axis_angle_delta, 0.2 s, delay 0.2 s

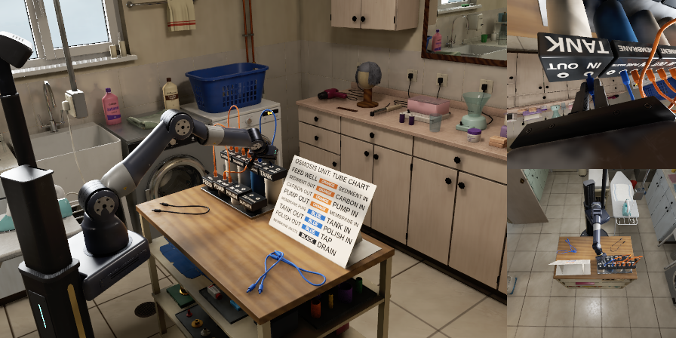R 785 -244 200, 72 9 -68, -13 99 0, 12. Base. Camera -859 -1200 935, 78 50 -37, 51 -86 -6

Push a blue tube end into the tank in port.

position: -0.1 0.0 -1.8; rotation: -0.51 0.84 -0.18 0.2; gripper: 0.0
base: 0.0 0.0 0.0
